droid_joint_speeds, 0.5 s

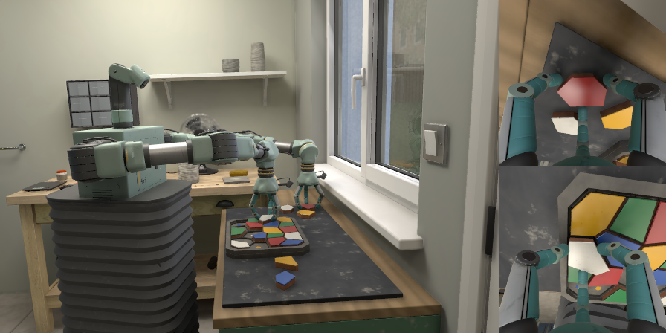R joints 94 -20 -103 60 -108 95 -31, 466 198 58, 0 0 -100, -16 -99 0, 47, tips 0 -31 146, 29 17 146, -27 16 146. L joints 87 44 -95 50 -117 99 -44, 605 456 33, 0 -1 -100, 94 -33 0, 70, tips 0 43 146, 37 -22 146, -37 -21 147. Torso joints 331. Base. Camera 677 -1081 456, -20 97 -16, 98 20 -4

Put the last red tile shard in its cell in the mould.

[0.00, 0.00, 0.00, 0.00, 0.00, 0.00, 0.00, 0.62, 0.000, -0.022, 0.005, 0.027, 0.015, 0.008, -0.026, 0.012, 0.007, -0.01, 0.00, 0.00, 0.00, 0.00, -0.01, 0.00, 0.68, 0.000, -0.013, 0.000, -0.010, 0.007, 0.000, 0.010, 0.006, 0.000, 0.000, 0.000, 0.000, 0.000]
